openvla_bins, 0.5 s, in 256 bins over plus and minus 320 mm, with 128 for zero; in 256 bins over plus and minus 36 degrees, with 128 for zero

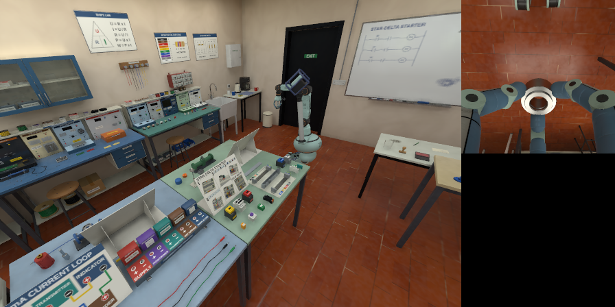R 625 -621 2401, 6 85 52, -94 23 -26, 33, tips 0 -24 146, 21 12 145, -22 12 146. Base. Camera 1894, -7 -85 -52

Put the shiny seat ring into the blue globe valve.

128 128 128 128 128 128 32 128 128 128 128 128 128 128 128 128 143 129 137
